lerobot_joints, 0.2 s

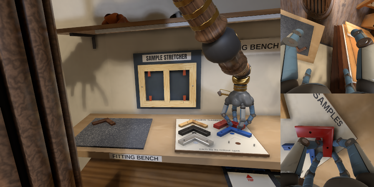R joints 48 41 -46 44 29 -77 66, 690 -580 35, 0 0 -100, 13 -99 0, 45, tips 0 -32 178, 34 2 179, 2 33 178, -33 -1 178. L joints 100 61 -104 142 61 -105 23, 384 385 343, 0 0 -100, -95 32 0, 195, tips 0 110 179, 110 0 179, 0 -110 179, -110 0 179. Torso joints 672. Base. Camera -313 -398 465, 92 31 -25, 31 -95 -7
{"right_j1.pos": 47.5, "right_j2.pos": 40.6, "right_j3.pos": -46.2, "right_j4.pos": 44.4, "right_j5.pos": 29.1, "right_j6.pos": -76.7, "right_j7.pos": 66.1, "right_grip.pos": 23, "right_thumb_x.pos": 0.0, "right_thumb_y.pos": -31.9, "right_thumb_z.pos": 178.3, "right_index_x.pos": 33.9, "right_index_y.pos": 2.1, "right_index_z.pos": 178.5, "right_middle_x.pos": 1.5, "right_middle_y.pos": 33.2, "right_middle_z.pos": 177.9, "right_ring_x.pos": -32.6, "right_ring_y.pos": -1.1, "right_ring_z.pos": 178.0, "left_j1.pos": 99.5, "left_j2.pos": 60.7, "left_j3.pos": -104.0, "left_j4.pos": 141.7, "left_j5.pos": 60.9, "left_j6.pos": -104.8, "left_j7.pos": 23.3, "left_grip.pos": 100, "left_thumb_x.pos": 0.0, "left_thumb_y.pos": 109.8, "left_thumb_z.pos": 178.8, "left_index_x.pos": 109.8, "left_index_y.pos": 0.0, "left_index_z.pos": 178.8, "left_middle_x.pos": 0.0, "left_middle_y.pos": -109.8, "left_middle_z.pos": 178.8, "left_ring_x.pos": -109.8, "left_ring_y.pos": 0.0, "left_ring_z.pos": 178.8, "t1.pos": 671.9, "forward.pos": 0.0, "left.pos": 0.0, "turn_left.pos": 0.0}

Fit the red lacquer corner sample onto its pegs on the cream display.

{"right_j1.pos": 47.5, "right_j2.pos": 40.7, "right_j3.pos": -46.2, "right_j4.pos": 44.4, "right_j5.pos": 29.1, "right_j6.pos": -76.9, "right_j7.pos": 66.0, "right_grip.pos": 24, "right_thumb_x.pos": 0.0, "right_thumb_y.pos": -32.9, "right_thumb_z.pos": 178.4, "right_index_x.pos": 35.3, "right_index_y.pos": 1.9, "right_index_z.pos": 178.5, "right_middle_x.pos": 1.3, "right_middle_y.pos": 34.9, "right_middle_z.pos": 178.0, "right_ring_x.pos": -34.4, "right_ring_y.pos": -1.4, "right_ring_z.pos": 178.0, "left_j1.pos": 99.5, "left_j2.pos": 60.7, "left_j3.pos": -104.0, "left_j4.pos": 141.7, "left_j5.pos": 60.9, "left_j6.pos": -104.8, "left_j7.pos": 23.4, "left_grip.pos": 100, "left_thumb_x.pos": 0.0, "left_thumb_y.pos": 109.8, "left_thumb_z.pos": 178.8, "left_index_x.pos": 109.8, "left_index_y.pos": 0.0, "left_index_z.pos": 178.8, "left_middle_x.pos": 0.0, "left_middle_y.pos": -109.8, "left_middle_z.pos": 178.8, "left_ring_x.pos": -109.8, "left_ring_y.pos": 0.0, "left_ring_z.pos": 178.8, "t1.pos": 671.7, "forward.pos": -0.1, "left.pos": 0.0, "turn_left.pos": 0.0}
